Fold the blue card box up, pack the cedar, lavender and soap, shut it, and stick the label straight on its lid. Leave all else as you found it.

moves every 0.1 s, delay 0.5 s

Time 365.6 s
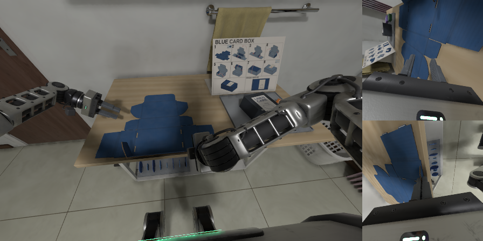C549 R515607308486586548514550415002e588543307 L431600349582557503443582495039e395547279 E494549

R496495512491472482500
R494495514490465480500
R493496514491464481500
R492497512492463483500
R491498511493462484500e480479507
R490499509495461485500e476482507
R489500507497460486500
R488501504498460487500
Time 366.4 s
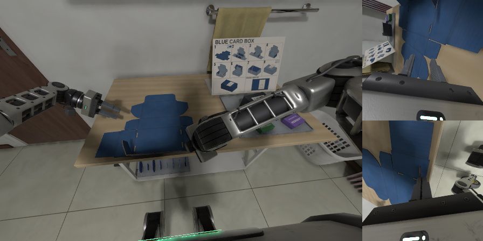C549 R513605312489593535551535422002e586533309 L431600349582557503443582495039e395547279 E494549

R488501502498460487500
R488501501498460488500
R488502499498460488500
R489503497498460489500
R491503496498465490500e479497502
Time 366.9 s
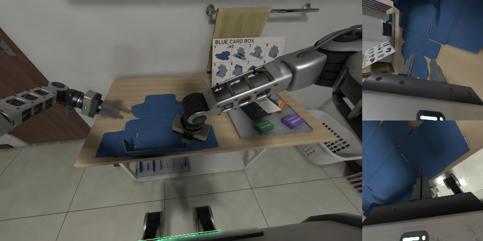C549 R508604317496598519596509475002e576523312 L431600349582557503443582495039e395547279 E494549

R498501500499490496500e490496500
R506500503500518502500
R510500505500532505500
R511500504499534505500
R511501503498534505500
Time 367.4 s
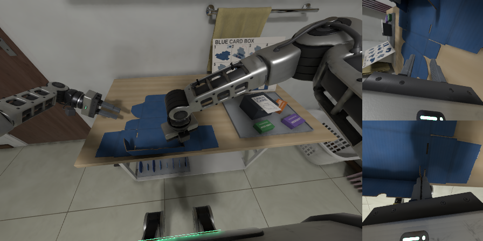C549 R501605317503599515584489553002e563520314 L431600349582557503443582495039e395547279 E494549

R512501503497534505500
R512502502495533507500e522504496
R513502501494531510500
R513504501491524516500
R511505502490515519500
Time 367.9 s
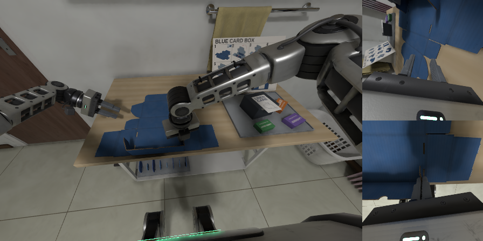C549 R503604318501599512597495526002e568520314 L431599349582557503443582495039e395547279 E494549

R507504502493507513500 L500500500
R502502500497502505500
hold
hold
R500500500 L512508499
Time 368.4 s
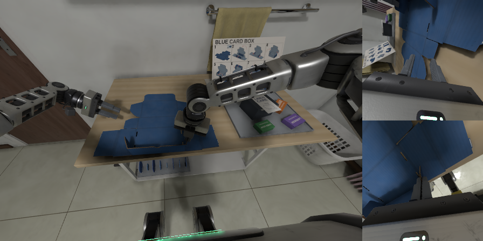C549 R510606320484599502593515466002e588527308 L431600349582557503443582495039e395547279 E494549

L524516498500499500500
R500500500500500501500 L527516499
L523510501500499500485
L517499502
L512492501500500500463
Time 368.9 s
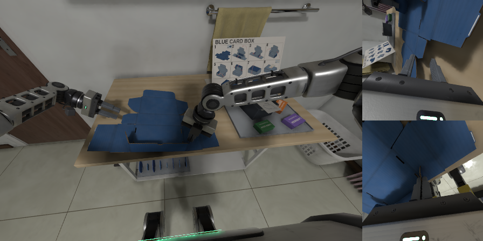C549 R511606320477597499590521462002e590528307 L431600349582557503443582495039e395548279 E494549

L505492501
L500499500
R499501500
hold
hold
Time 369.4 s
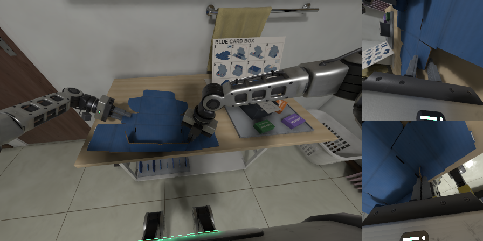C549 R511606320477597499590521462002e591528307 L442605349582557504443582494024e396551278 E494549

R499501500500500500500 L500500500501500501500
R498500500500500497500 L500502498507501505500e491493493
R497499500501500494500 L501505497514501510500
R496499499501500492500 L501506496518500514500
R495499499501500492500 L501506495519498515500
R495499500501500492500 L501506494520496513500
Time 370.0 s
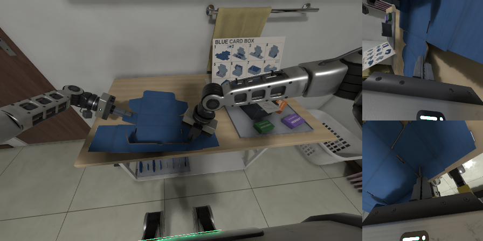C549 R511606320478597499590520462002e590528307 L444603349582557504443582494002e395550278 E494549

R496499499501500493520 L502506493520495512500
R498498499502501497500 L502502494517494512500
R499497498504501500500 L504497495514494512500e492479493
R500495498505500501500 L504497495511494512500e496476500
R500488497506500501500 L504499496507494512500
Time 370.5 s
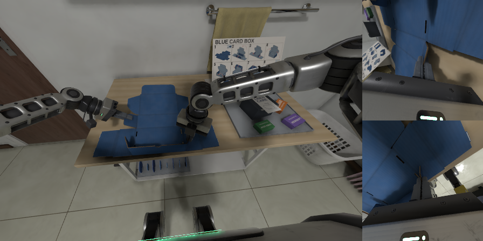C549 R510605320493600501593507463002e581525311 L444606347566571526425564515002e385545268 E494549

R502481495507500501500e504484497 L505499497503492513500
R502477494507500501500 L505500498502491514500
R503478495505502501522 L504500499501490516500
R508485501499514501500 L505501501499485523500e521501531
R514492509493527502500 L507501502498479530500e538497550
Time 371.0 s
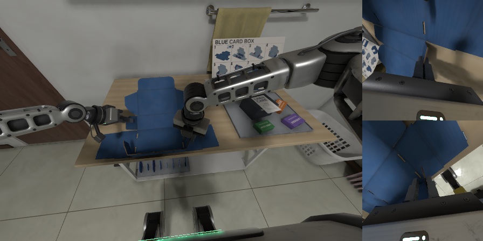C549 R509603318495600508593507463022e579522311 L446605344545574549411542518002e381535264 E494549

R518496514489535503500 L509503503497475535500
R519497515487539504500 L510504504497473537500
R518497515487540504500e519504492 L510505505497473538500
R515499516487540504500e516505493 L509506505497474536500
R512501520487539504500e511506495 L507505502499482525500
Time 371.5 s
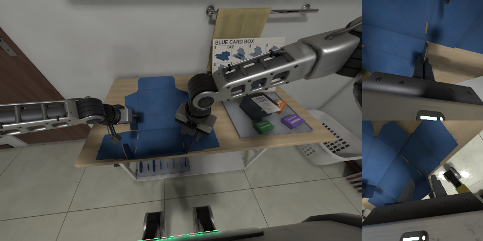C549 R513594318495599511583510445044e584517309 L449604343503584554400507494002e390534277 E494549

R509505524487539504500e506510498
R503509528488538504500e500511501 L497501498501506491500
R497513530489535504500e491513506 L492500497502517475500
R493517532489533503500e486514508 L489500496503523467500
R491518534490533503500 L488501497503525464500
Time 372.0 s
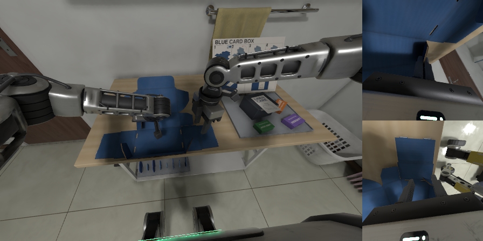C549 R521592325490599494531497405044e591519306 L454605345436568536424451457002e424538299 E494549

R491519534490534503500 L488503497504526464500
R491517532490533503500 L489504496508526466500e437516430
R492516531490531504500 L490505495511526469500e453525430
R495512522493522503500 L490504494517521478500e470526440
L491503494523513488500e483524453
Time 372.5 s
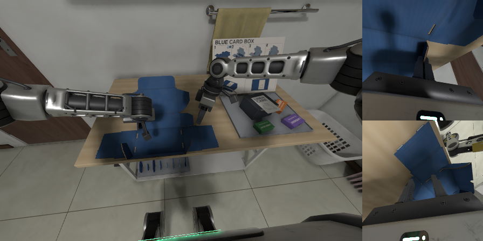C549 R520600343474595483461474412044e588527308 L451604344478583551403487480002e401534288 E494549

R499500502 L495503494519506496500
R500500501501500500500
L498504500501501502500
L498504500
hold
